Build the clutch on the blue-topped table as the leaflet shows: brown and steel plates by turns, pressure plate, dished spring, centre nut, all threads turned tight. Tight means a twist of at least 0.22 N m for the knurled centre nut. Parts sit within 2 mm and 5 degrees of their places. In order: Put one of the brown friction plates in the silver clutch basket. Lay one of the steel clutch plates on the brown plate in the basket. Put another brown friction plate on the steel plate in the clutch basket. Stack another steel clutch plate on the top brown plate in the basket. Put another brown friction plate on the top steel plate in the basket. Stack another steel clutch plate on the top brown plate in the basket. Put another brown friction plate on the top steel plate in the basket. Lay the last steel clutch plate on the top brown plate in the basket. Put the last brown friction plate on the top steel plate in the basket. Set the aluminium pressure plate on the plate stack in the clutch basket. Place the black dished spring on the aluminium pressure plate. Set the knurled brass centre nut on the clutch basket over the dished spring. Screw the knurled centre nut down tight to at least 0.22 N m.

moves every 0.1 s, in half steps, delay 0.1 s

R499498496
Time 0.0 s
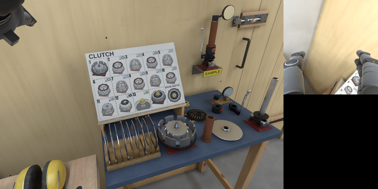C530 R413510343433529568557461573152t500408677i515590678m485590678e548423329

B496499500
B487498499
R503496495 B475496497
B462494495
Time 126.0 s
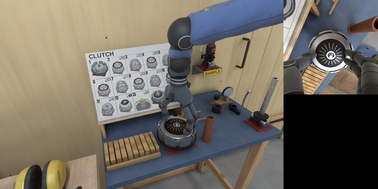C530 R528608376501600498568498427089t500442677i515554678m485554678e626489342

R500486498t500501500
R499476496t500502500
R499468496t500502500
R498464498t500502500
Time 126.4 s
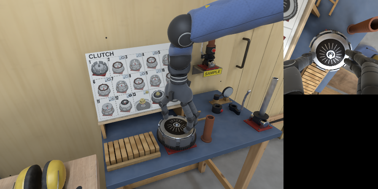C530 R529605376501600498568498427088t500443677i515554678m485554678e627488342

R498466498
R498474498
hold
R498494498
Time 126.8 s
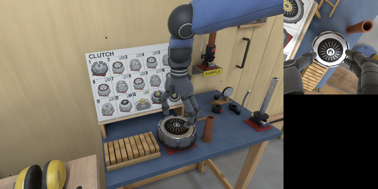C530 R529600376501600498568498427087t500444677i515554678m485554678e627485340

hold
hold
R504486501500502500500t500508500i500492500m500492500
R513476507500506500500t500512500i500488500m500488500
R538472523502516500500t500512500i500488500m500488500
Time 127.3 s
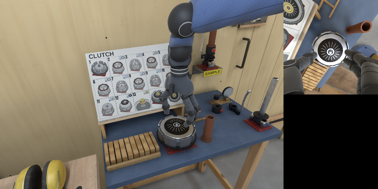C530 R529598377501600498568498426079t500449677i515550678m485550678e627484340

R563472537502528500500t500512500i500488500m500488500e543478493
R586472553502536500500t500512500i500488500m500488500e556468488
R594470563502542500500t500503499i500497499m500497499e559482491
R589480578502544500500t500506499i500495499m500495499e553508502
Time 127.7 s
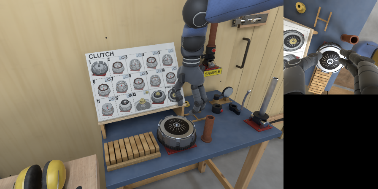C530 R543593386501600499551499414049t500464677i515535678m485535678e636479339

R578494592502542500500t500501500i500499500m500499500e531522507
R561508602502538500500t500505500i500496500m500495500
R549520608502538498500t500501500m500498500
R534532610504536499500t500503500m500498500
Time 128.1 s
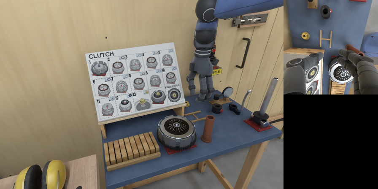C530 R558593406499600499523500403043t500467676i515533678m485532678e644482340

R518542609504534499500t500499500i500501500m500500501
R498556606506530499500t500500501i500499500m500499500
R480562598506526499500
R474564586507524497500i500499500
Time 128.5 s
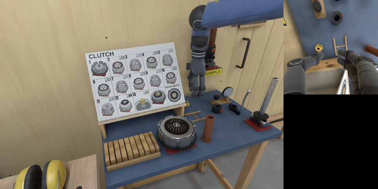C530 R561603429499600501500501400042t500467677i515532678m485531678e634493344

R476556570507520497500
R484546542
R494534517504504501500
R498516502m500501500
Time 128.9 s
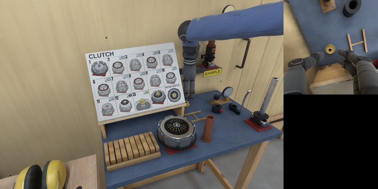C530 R557615442501600502488502401041t500467677i515531678m485531678e615508346

R499504496
hold
hold
hold
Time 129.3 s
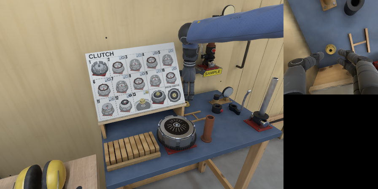C530 R557616442500600503488503401041t500467677i515531678m485532678e615510346

hold
R501508496500500498500
R503522497
R505536497
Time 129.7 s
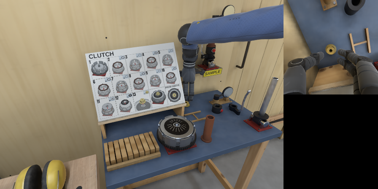C530 R557618442501600503488503401041t500467677i515531678m485532678e615510346

R505542497
R503536497
R501522496
R499510496
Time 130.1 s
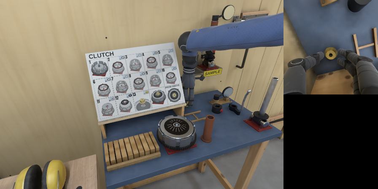C530 R558626443501600503488503401041t500467677i515531678m485532678e615515347

hold
hold
R501496496
Rt500505499i500496500m500496500
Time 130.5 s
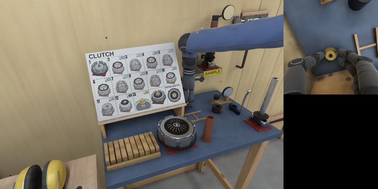C530 R557627443501600503488503401041t500467677i515531678m485532678e615516347

Rt500506499m500495500
Rt500506500i500496500m500495500
Rt500504500i500496500m500495500
Rt500499500i500496500m500495500
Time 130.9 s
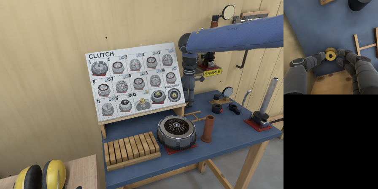C530 R558627443501600503488503401031t500473677i515527678m485527678e615516347

Ri500496500m500495500
Ri500496500m500495500
Ri500496500m500501500
Ri500496500m500501500
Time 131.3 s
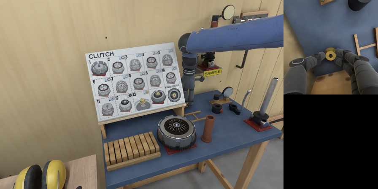C530 R558627442501600503488503401028t500472676i515522678m485522678e615516347

Ri500496500
Ri500501500m500499500
Rt500504499i500498499m500496499
Rt500506499i500497499m500495499
Rt500504499i500497499m500497499
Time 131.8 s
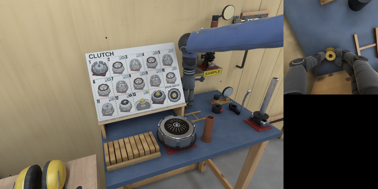C530 R558627443501600503488503401026t500473676i515520678m485522678e615516347

Rt500504499i500497499m500496499
Rt500505499i500496499m500495499
Rt500505498m500495498
Rt500506498i500495499m500494498
Rt500505499m500497499
Rt500506499m500497500
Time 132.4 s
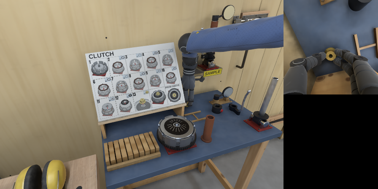C530 R558627443501600503488503401023t500474676i515520678m485519677e615516347

R499490496i500494498
R499482496
R499470494t500506498i500493498m500496499
R502460492500498498500
R503446478500486498500t500507498
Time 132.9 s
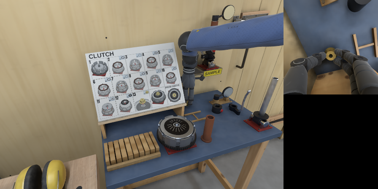C530 R557624442501600503488503401023t500474676i515520678m485519678e615514347

R505432462500474500500t500508497i500492497m500495498
R511414443500460500500t500509497i500491497
R514402429500448500500m500494498
R514394421498442500500
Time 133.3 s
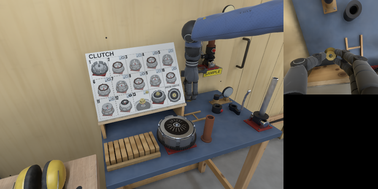C530 R559612436501600504505504400022t500475676i515520678m485519678e625502346

R512392421496438499500e554412471
R510394420496438499500e546414468
R508400420496436499500e543422467
R497426425496426499500e525438471
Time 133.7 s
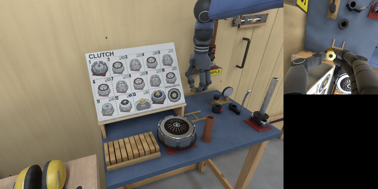C530 R562590420499600505547504412022t500475676i515520678m485519678e641481340

R479452432496414499500e503450476
R463478438496410499500e486464482
R454492442498408500500e483484492
R453500444498408500500e484500500
